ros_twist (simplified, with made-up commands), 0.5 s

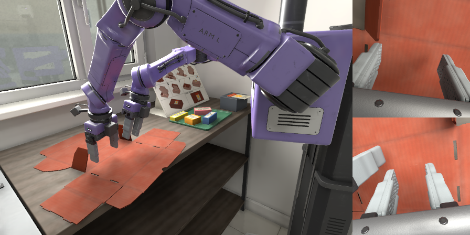R 533 64 75, 27 17 -95, -17 -96 -22, 40. L 583 157 49, 15 -10 -98, -16 -98 7, 80. Base. Camera 155 660 382, 30 -89 -35, -95 -31 -4

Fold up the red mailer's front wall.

right_twist: {linear: {x: -0.220, y: 0.026, z: -0.033}, angular: {x: -0.23, y: 0.03, z: 0.01}}
right_gripper: {position: 0.009}
left_twist: {linear: {x: -0.019, y: 0.004, z: -0.017}, angular: {x: 0.08, y: 0.00, z: 0.00}}
left_gripper: {position: 0.080}
cmd_vel: {linear: {x: 0.000, y: 0.000}, angular: {z: 0.000}}
